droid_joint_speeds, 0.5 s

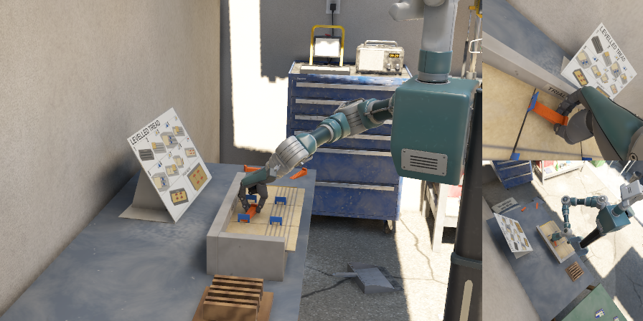R joints 64 31 -90 110 -157 82 -101, 526 -18 97, 7 -10 -99, 100 5 6, 14, tips 15 31 124, 23 59 126, 7 60 125, -10 42 56, -22 42 51. Torso joints 755. Base. Camera -201 1485 809, 43 -84 -32, -89 -46 1

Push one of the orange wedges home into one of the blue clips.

[0.01, -0.01, -0.01, -0.01, 0.00, -0.05, -0.04, 1.00, 0.000, 0.000, 0.000, 0.000, 0.000, 0.000, 0.000, 0.000, 0.000, 0.000, 0.000, 0.000, 0.000, 0.000, 0.000, 0.000, 0.000, 0.000, 0.000]
